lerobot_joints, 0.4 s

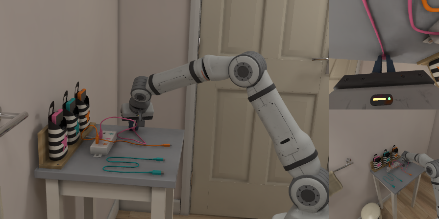R joints 5 28 85 -37 47 -111, 716 -156 866, 36 -48 -80, 80 60 0, 12. Torso joints 253. Base. Camera 48 1290 1409, 34 -90 -28, -93 -36 3
{"j1.pos": 5.0, "j2.pos": 28.5, "j3.pos": 84.7, "j4.pos": -37.3, "j5.pos": 47.1, "j6.pos": -110.6, "grip.pos": 11, "t1.pos": 252.5, "forward.pos": 0.0, "left.pos": 0.0, "turn_left.pos": 0.0}

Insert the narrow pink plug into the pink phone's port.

{"j1.pos": 5.0, "j2.pos": 28.1, "j3.pos": 84.0, "j4.pos": -35.7, "j5.pos": 48.2, "j6.pos": -110.9, "grip.pos": 0, "t1.pos": 252.4, "forward.pos": 0.2, "left.pos": 0.0, "turn_left.pos": 0.0}
